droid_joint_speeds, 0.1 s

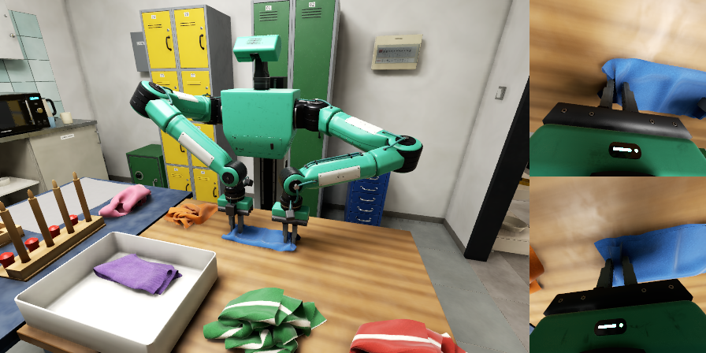R joints 104 4 -126 99 -80 54 -91, 500 39 14, 0 0 -100, 3 100 0, 18. L joints 74 51 -91 114 75 -82 63, 510 230 14, 1 0 -100, -3 -100 0, 16. Torso joints 593. Base. Camera 1189 341 516, -89 -26 -38, -28 96 0

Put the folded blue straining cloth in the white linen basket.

[0.00, -0.06, 0.00, -0.05, 0.03, 0.07, 0.01, 0.92, 0.01, -0.03, -0.01, -0.01, -0.04, -0.02, 0.03, 0.93, 0.000, 0.000, 0.000, 0.00]
